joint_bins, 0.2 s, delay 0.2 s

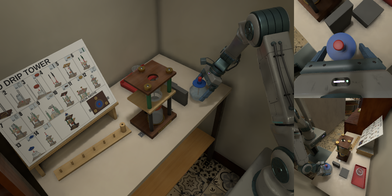R joints 34 47 -8 97 52 53 49, 549 -244 52, 32 45 -83, 80 -60 -1, 104. Torso joints 433. Camera 88 473 844, 54 -46 -70, -69 -72 -7

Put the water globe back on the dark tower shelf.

128 128 128 128 128 128 128 215 128
